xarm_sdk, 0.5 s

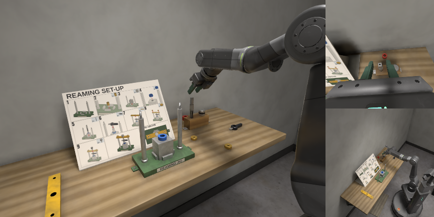R 572 361 206, 49 49 -72, 70 -71 0, 37. Base. Camera -289 275 435, 90 26 -35, 26 -96 -4
arm.set_servo_cartesian([572.4, 360.7, 205.6, -179.9, -43.9, 44.5])
arm.set_gripper_position(285)
base.move(0.0, 0.0, 0.0)

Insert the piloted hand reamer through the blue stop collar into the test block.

arm.set_servo_cartesian([571.6, 361.3, 202.7, -180.0, -44.0, 44.5])
base.move(0.1, 0.0, 0.0)
